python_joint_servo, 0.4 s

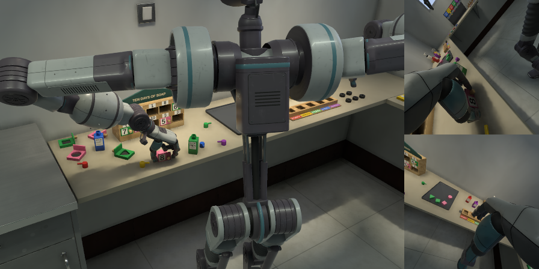R joints 81 122 -69 135 98 -41 1, 386 -513 326, -1 0 -100, 97 23 -1, 119, tips 21 -14 152, 30 130 154, 6 130 155. L joints 85 85 -115 138 39 -23 -9, 351 246 23, 22 5 -97, -23 97 0, 38, tips 22 -18 153, 22 -98 155, 9 -54 93. Torso joints 509. Camera -1004 349 897, 85 -16 -49, -18 -98 2
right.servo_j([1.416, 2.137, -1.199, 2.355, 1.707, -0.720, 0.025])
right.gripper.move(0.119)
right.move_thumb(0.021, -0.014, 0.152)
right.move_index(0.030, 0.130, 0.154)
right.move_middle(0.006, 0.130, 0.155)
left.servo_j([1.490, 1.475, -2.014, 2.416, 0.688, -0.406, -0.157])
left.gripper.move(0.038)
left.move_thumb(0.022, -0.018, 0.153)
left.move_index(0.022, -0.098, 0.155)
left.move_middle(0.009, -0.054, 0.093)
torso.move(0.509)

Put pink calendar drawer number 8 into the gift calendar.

right.servo_j([1.415, 2.135, -1.199, 2.354, 1.705, -0.721, 0.027])
left.servo_j([1.487, 1.471, -2.015, 2.410, 0.684, -0.403, -0.154])
left.gripper.move(0.016)
left.move_thumb(0.023, -0.038, 0.150)
left.move_index(0.024, -0.077, 0.151)
left.move_middle(0.009, -0.054, 0.089)
